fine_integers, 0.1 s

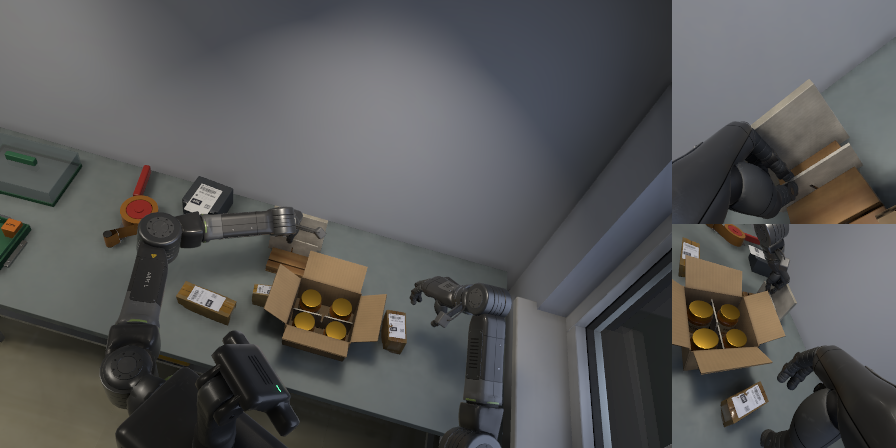R 598 -152 261, 0 0 -100, 39 92 0, 55, tips 15 12 125, 24 82 126, 6 82 126, -10 40 66, -21 39 59. L 659 292 96, 0 0 -100, -93 -38 0, 0, tips 15 -38 124, 17 -51 125, 7 -44 66, -10 -41 59, -21 -40 53. Base. Camera -179 -203 1387, 58 25 -77, 57 -81 16
59797,-15181,26057,-6199,-30769,6,5519,1502,1168,12459,2365,8213,12561,598,8161,12556,-994,3987,6592,-2147,3901,5918,65913,29170,9635,-26046,17484,1,0,1547,-3763,12411,1667,-5085,12545,666,-4394,6603,-980,-4064,5868,-2125,-3977,5296,0,0,0

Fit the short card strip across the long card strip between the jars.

59766,-15206,26073,-6201,-30772,0,5539,1499,1195,12458,2359,8260,12561,598,8150,12556,-999,3978,6590,-2135,3919,5869,65947,29136,13439,-26050,17489,4,0,1624,-4707,12101,1854,-4200,12276,665,-4391,6494,-990,-4103,5755,-2083,-3968,5277,4,9,-2
